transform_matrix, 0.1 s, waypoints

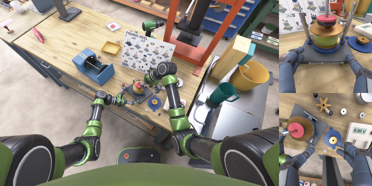R 507 -84 1053, -1 -3 -100, -20 -98 3, 56, tips 0 -37 145, 12 36 147, -12 36 146. L 532 42 934, 57 -69 -45, -79 -61 -7, 110, tips 0 63 146, 12 -63 147, -12 -64 147. Base. Camera 94 -2 1802, 46 -1 -89, -2 -100 0
right matrix: 0.980 -0.197 -0.006 0.507 -0.197 -0.980 -0.030 -0.084 0.000 0.031 -1.000 1.053; gripper: 0.056; thumb: 0.000 -0.037 0.145; index: 0.012 0.036 0.147; middle: -0.012 0.036 0.146
left matrix: 0.223 -0.791 0.570 0.532 -0.396 -0.608 -0.688 0.042 0.891 -0.072 -0.449 0.934; gripper: 0.110; thumb: 0.000 0.063 0.146; index: 0.012 -0.063 0.147; middle: -0.012 -0.064 0.147
base: 0.000 0.000 0.000

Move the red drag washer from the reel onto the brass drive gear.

right matrix: 0.971 -0.239 -0.011 0.537 -0.239 -0.970 -0.037 -0.057 -0.002 0.039 -0.999 1.085; index: 0.012 0.037 0.147
left matrix: 0.226 -0.793 0.566 0.528 -0.419 -0.604 -0.678 0.042 0.880 -0.084 -0.468 0.924; gripper: 0.109; thumb: 0.000 0.064 0.146; index: 0.012 -0.062 0.147; middle: -0.012 -0.063 0.148
